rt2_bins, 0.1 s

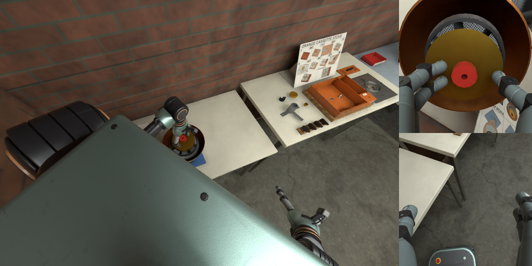R 347 -228 312, 71 -1 -70, -7 -100 -6, 126, tips 0 -75 145, 12 74 147, -12 74 147. L 334 311 244, 0 -1 -100, -98 -18 0, 60, tips 0 45 146, 12 -32 147, -12 -32 147. Base. Camera 104 39 916, 39 29 -87, 59 -81 0

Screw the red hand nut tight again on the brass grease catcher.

0 128 128 128 128 128 128 0 128 128 128 128 128 128 128 128 128 128 128 126 128 128 130 159 128 125 128 128 129 128 128 129 128 128 128 128
